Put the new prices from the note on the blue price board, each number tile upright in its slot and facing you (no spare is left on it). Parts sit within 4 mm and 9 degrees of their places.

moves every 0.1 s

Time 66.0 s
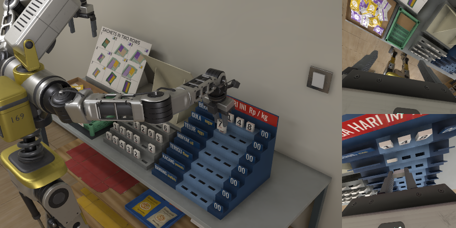C532 R546701559517597519571501429029e487644495 L402646657500600500588500452110e334615660

R534505503
R525509504
R515510504
R507509503500501499500
R502506501
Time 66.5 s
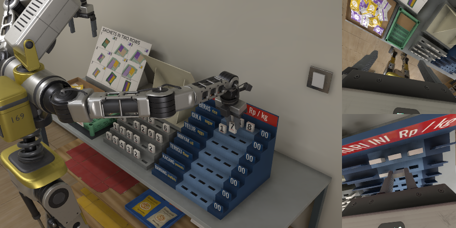C532 R556706561518597519570501429029e489646505 L402646657500600500588500452110e334615660

R500504501500500499500
hold
R500501500
hold
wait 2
R500505500
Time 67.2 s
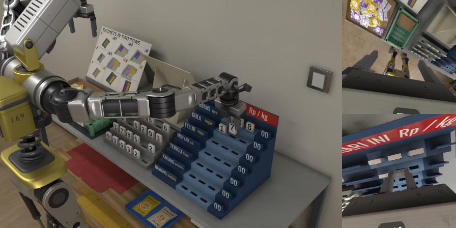C532 R556706561519596519571500429029e489647505 L402646657500600500588500452110e334615660

R500510499
R500512500
R500510500
R500508500
R500508500
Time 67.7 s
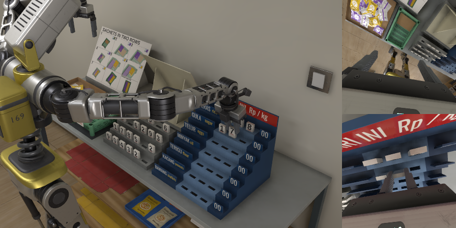C532 R555711561519596519571500429029e490648505 L402646657500600500588500452110e334615660

R500510500499500501500
R500506500
R500502500
hold
hold
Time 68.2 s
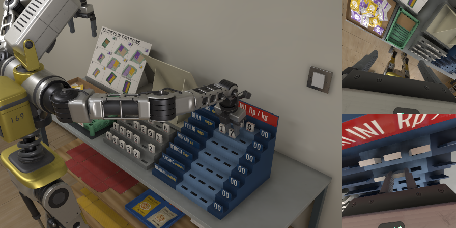C532 R555713561518597518571501429029e490650506 L402646657500600500588500452110e334615660

hold
R500501500500500500515
R500501500500500500508
hold
hold
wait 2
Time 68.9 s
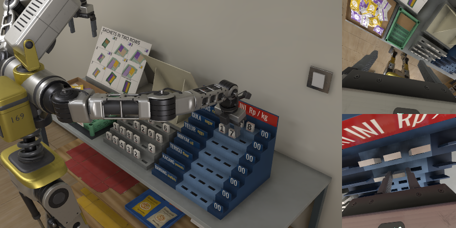C532 R555714561518597518571501429037e490650506 L402646657500600500588500452110e334615660

R498493498e499493496
R496486495
R493480493
R489478493
R481479498
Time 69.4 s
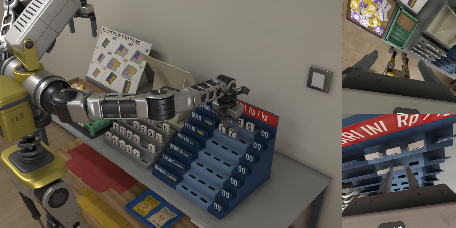C532 R552706558518597518570500429037e488646501 L402646657500600500588500452110e334615660

R471484505
R463495515
R457504523
R455509526500500500500e499496499
R455509526e500495503
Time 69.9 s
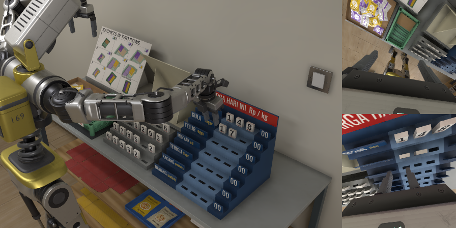C532 R533704567518597518570500429037e487643495 L402646657500600500588500452110e334615660

R454509526e501496507
R454510526
R455509525
R455509526
R454509526
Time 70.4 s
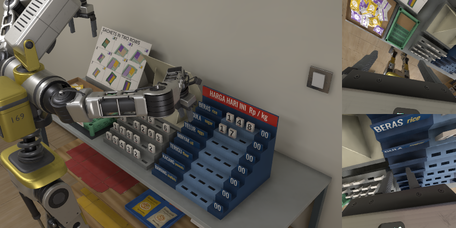C532 R509709582519597518570500429037e488642502 L402646657500600500588500452110e334615660

R454509526e502495528
R455509526e501494531
R455509526e500497533
R454509526e498499537
R456509525
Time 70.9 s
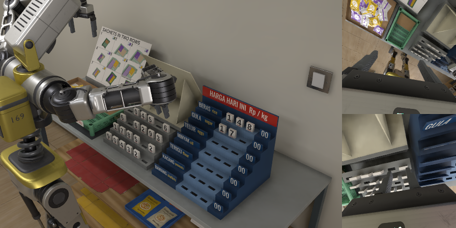C532 R485714597519597518570500429037e489641520 L402646657500600500588500452110e334615660

R463510524
R473512522
R484513518
R491511515
R496508509
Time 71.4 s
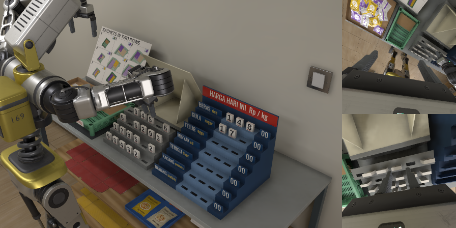C532 R473720609518597518570500429037e487644535 L402646657500600500588500452110e334615660

R499505505
hold
hold
hold
R501507501
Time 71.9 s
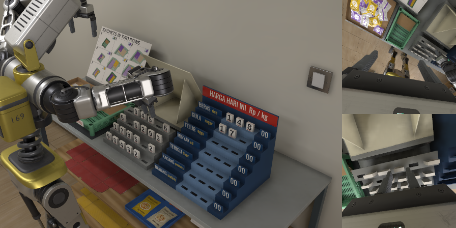C532 R473721610518597518570500429037e487644536 L402646657500600500588500452110e334615660

R502515502e499506505
R503517503e498505507
R503513503e499505504
R501508501
R500504501
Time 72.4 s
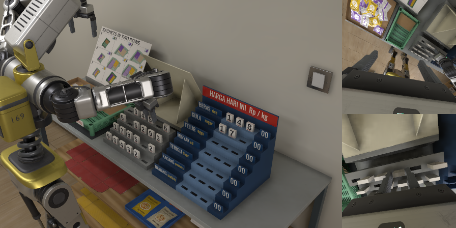C532 R474728611518597518570500429037e487647538 L402646657500600500588500452110e334615660

hold
hold
R500500500500499500485
hold
hold
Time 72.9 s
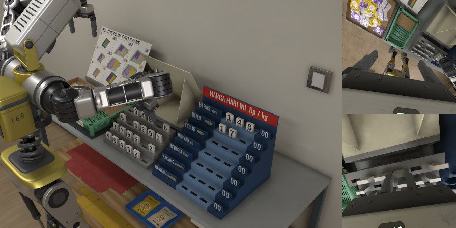C532 R474728611518597518571500430029e487648539 L402646657500600500588500452110e334615660

hold
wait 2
R500495500500500500490
R500489499
R498481497
R496476495
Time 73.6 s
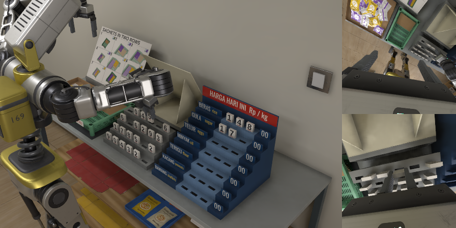C532 R473723610518597519571500430029e487645537 L402646657500600500588500452110e334615660

R497472490
R501471484
R512472479e504484473
R523477475
R535484473
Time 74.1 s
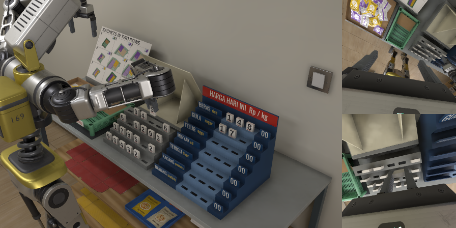C532 R479709600518597519571500430029e488638525 L402646657500600500588500452110e334615660

R545490472
R549494471
R550494471e499501464
R549494471
R549494472500501499500
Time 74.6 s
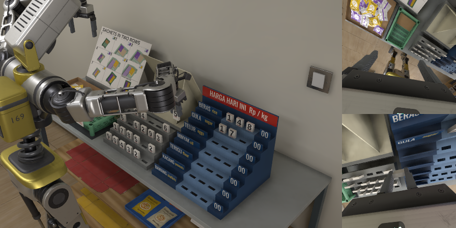C532 R504705583518597519571500430029e488640504 L402646657500600500588500452110e334615660

R549494472
R550494471
R549494471
R549494471e498501490
R549494471
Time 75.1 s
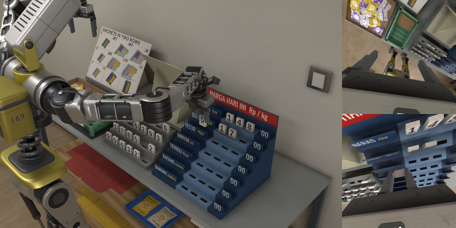C532 R530702567518597518571500429029e486643493 L402646657500600500588500452110e334615660

R549494472
R549494472
R549495472
R545499479
R541505487
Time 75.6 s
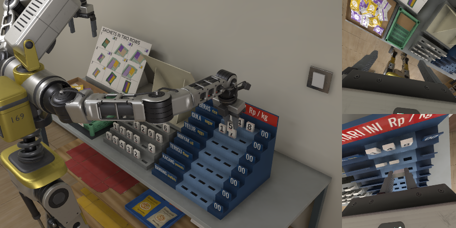C532 R554700552518597519571501429029e487644496 L402646657500600500588500452110e334615660

R533510495
R524512500
R514511503
R506510503
R502507501
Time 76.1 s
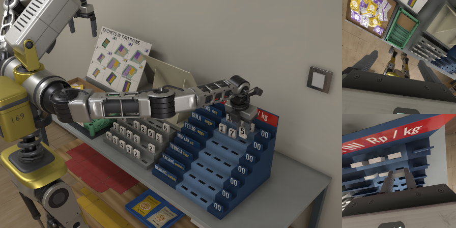C532 R564706552518597518571500429029e490648508 L402646657500600500588500452110e334615660

R500504500
hold
hold
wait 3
R501506501e500497504
R501511502e501502505
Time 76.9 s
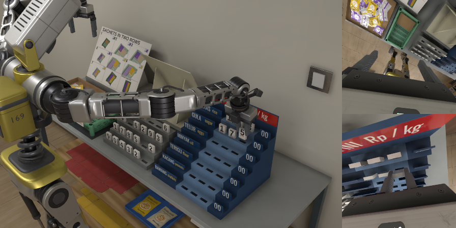C532 R564707552518597519571500429029e490648508 L402646657500600500588500452110e334615660

R501511502e500505503
R500510500499500500500
R500509500
R500508500
R500510500
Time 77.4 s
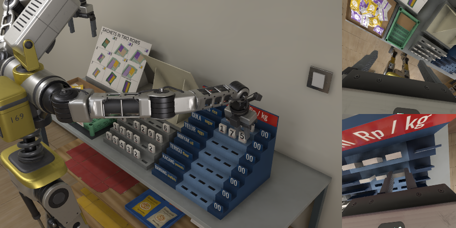C532 R564712552518597518571500429029e490650510 L402646657500600500588500452110e334615660

R501508500
hold
hold
hold
R500502500500500500515
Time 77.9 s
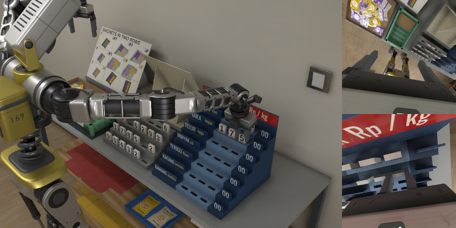C532 R564713552518597518571500429029e490651510 L402646657500600500588500452110e334615660

R500502500500500500508
hold
hold
R500499500
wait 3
R498493498
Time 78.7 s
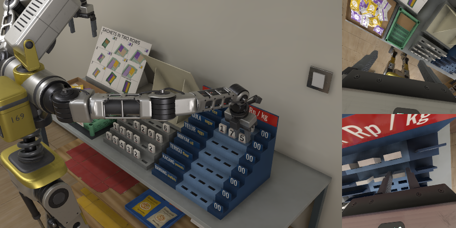C532 R564714552518597518571500429037e490651510 L402646657500600500588500452110e334615660

R496486496
R493480493
R489478492
R480482494
R469489499
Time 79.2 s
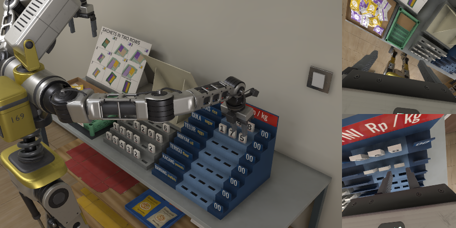C532 R558705549519597518571499429037e488646499 L402646657500600500588500452110e334615660

R460501505e492494470
R455511510
R452517513
R451517513
R451517513
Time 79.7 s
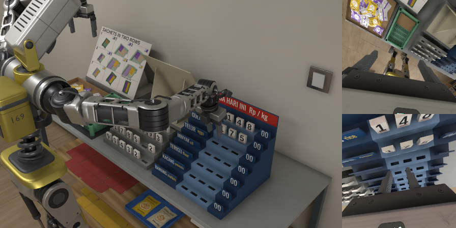C532 R535709555519597517570499429037e484646486 L402646657500600500588500452110e334615660

R451517513
R451518513
R451518513
R451517513e502500504
R451517512501499501500e503500508
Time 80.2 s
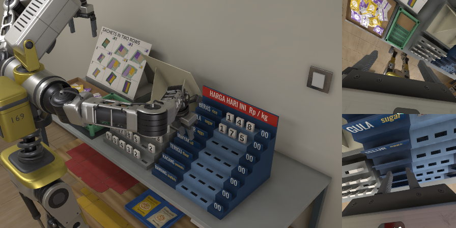C532 R509719563519597517570499429037e483648485 L402646657500600500588500452110e334615660

R452517513e504501510
R452518512e506501517
R452516513e507504523
R452517513e508504527
R460518513
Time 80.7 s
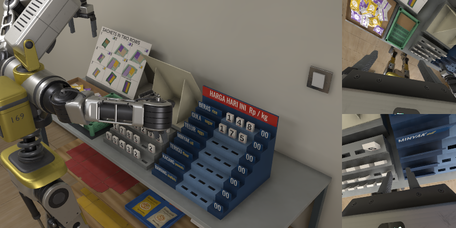C532 R483728571519597518571500430037e487649495 L402646657500600500588500452110e334615660

R470517513
R481516512
R490514510
R496510507
R499506504
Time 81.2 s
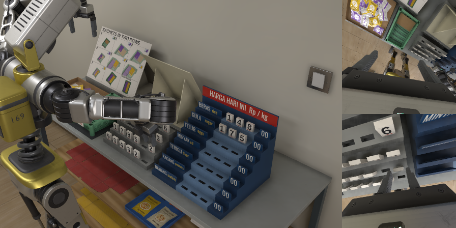C532 R474736577518597518571500430037e490653507 L402646657500600500588500452110e334615660

hold
hold
hold
R501508500
R502515502500501500500
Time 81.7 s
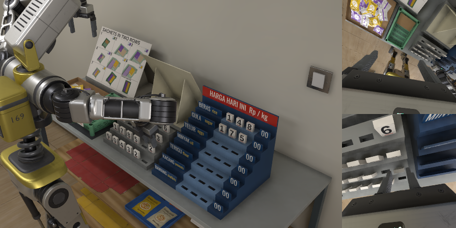C532 R474739578518597518571500429037e490654507 L402646657500600500588500452110e334615660

R502516502
R502513503
R501508501
R501504501
hold
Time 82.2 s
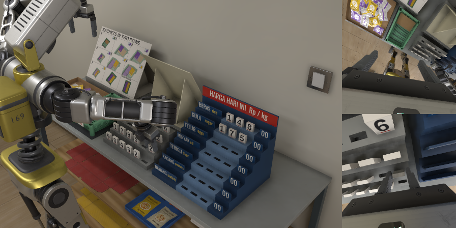C532 R475743579518597518570500429037e490657509 L402646657500600500588500452110e334615660

hold
R500500500500500500485
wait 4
R500500500500500500490
hold
hold
R500495500e500494502
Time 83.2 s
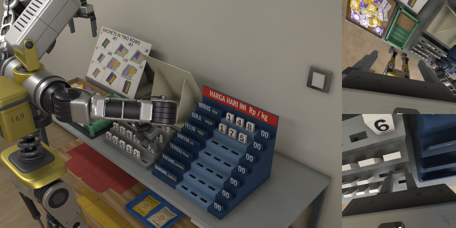C532 R475743579518597518570500429029e490657510 L402646657500600500588500452110e334615660

R499489499
R497481497
R496476494
R498472491
R502469488
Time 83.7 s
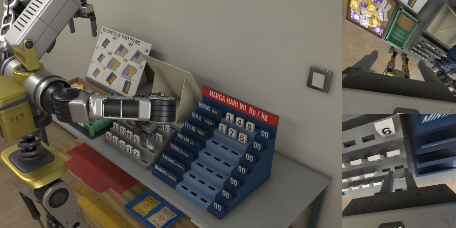C532 R474733576519596519570500429029e490652505 L402646657500600500588500452110e334615660

R513468487
R524469487
R538476487
R548483488
R552486489
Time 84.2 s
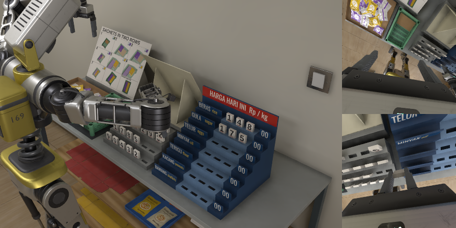C532 R489719569518597518570500429029e485648489 L402646657500600500588500452110e334615660

R552486489e494496485
R552486489
R552486489
R552486489
R552487490
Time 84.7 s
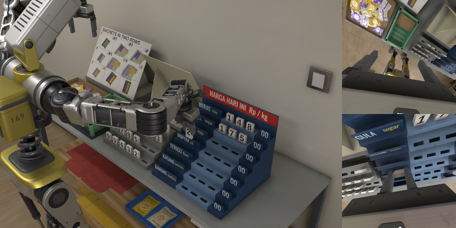C532 R517711562518597519570501429029e483647484 L402646657500600500588500452110e334615660

R548491494
R543498499
R534504503
R524508505
R514510505e503498512
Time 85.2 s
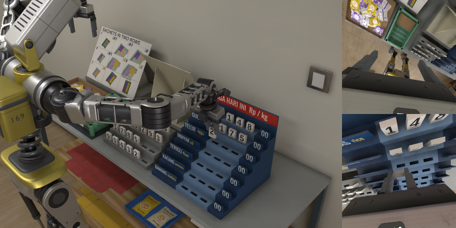C532 R537711560518597518571501429029e486647492 L402646657500600500588500452110e334615660

R507509503
R502506501
R500504500
hold
hold
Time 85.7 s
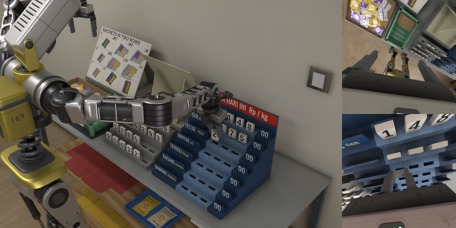C532 R539714561518597518570500429029e487646494 L402646657500600500588500452110e334615660

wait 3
R501505501
R501511502
R501512501
R500510500500500499500
R500509500
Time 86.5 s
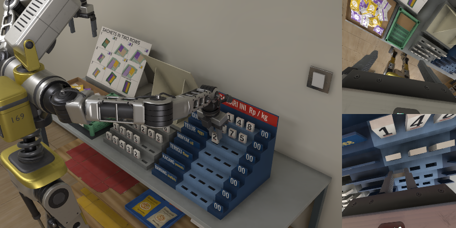C532 R539718562519597518571500429029e487648495 L402646657500600500588500452110e334615660

R500508499
R500510500
R501510500
hold
hold
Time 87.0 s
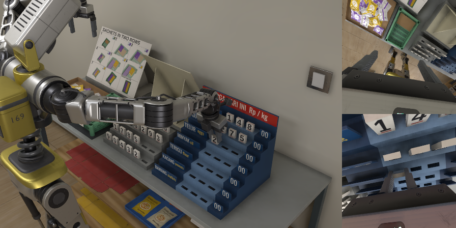C532 R539721561519596518570500429029e487649495 L402646657500600500588500452110e334615660

hold
R500501500500500500515
R500501500500500500508
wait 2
R500500500
hold
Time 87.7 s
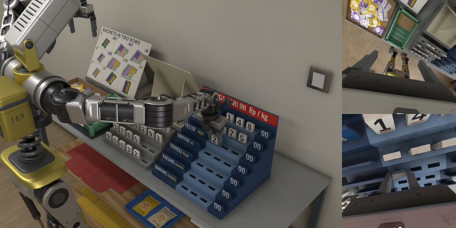C532 R539721561519596518570500429037e487649495 L402646657500600500588500452110e334615660

hold
R498493498
R496486496
R493480493
R489477493
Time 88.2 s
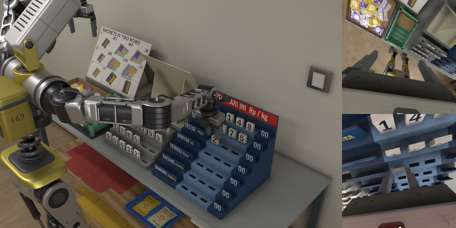C532 R537715559519596518570500429037e486648492 L402646657500600500588500452110e334615660

R480480497
R471486504
R462497512
R456506519e501496504
R454512522499500501500
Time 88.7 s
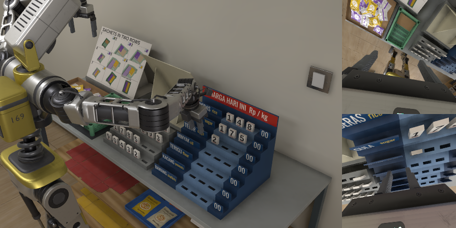C532 R518712565519596518570499429037e484646488 L402646657500600500588500452110e334615660

R454512523
R453513522
R453512522
R453512522e506498524
R453512522e506497529
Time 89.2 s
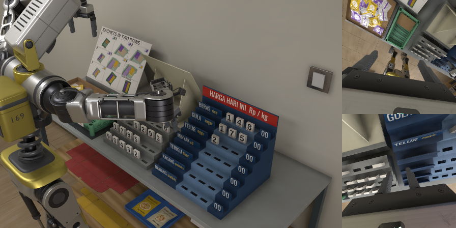C532 R494719578519597517570499429037e488646498 L402646657500600500588500452110e334615660

R453512522e505498533
R455513522e503501538
R463513521e502503535
R472513520e501505531
R482513517e500505525
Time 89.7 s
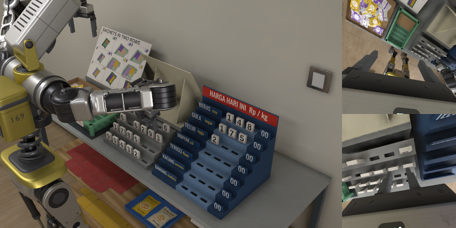C532 R475726590519597517570499429037e490646517 L402646657500600500588500452110e334615660

R490512513
R496508508
R498505504
R500502502
hold
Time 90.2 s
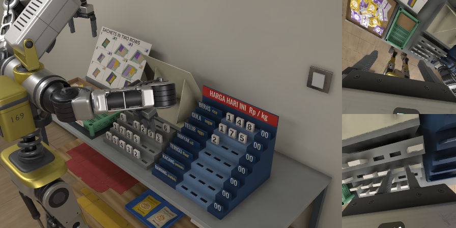C532 R473729594519597518570499429037e490648523 L402646657500600500588500452110e334615661

hold
hold
R501507501501499501500
R502515503
R503517503
R502513503
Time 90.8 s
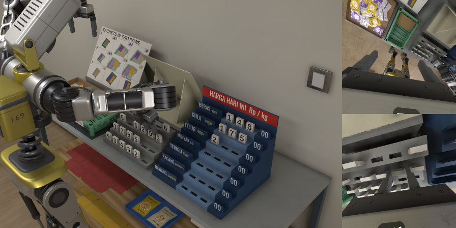C532 R474733595518597519571501430037e490651524 L402646657500600500588500452110e334615661

R502508501
hold
R500501500
R500501500500500500485
hold
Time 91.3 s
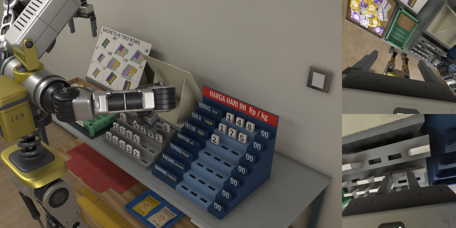C532 R475736595518597519571501430031e490652524 L402646657500600500588500452110e334615661

hold
hold
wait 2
R500495500500500500490
R499488500
R497481498
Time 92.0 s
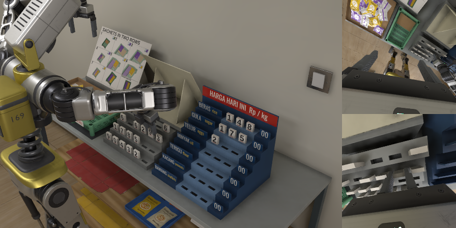C532 R474733595518597519571501430029e490651524 L402646657500600500588500452110e334615661

R496476495
R498472490e501483485
R502471485e500482481
R512472480
R523474478
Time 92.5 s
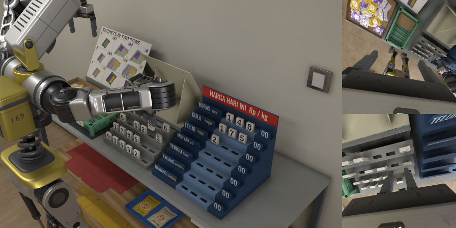C532 R477718587518597519571501430029e490644514 L402646657500600500588500452110e334615660

R533482477
R540490478
R544494479
R544494479
R544494478e494502476
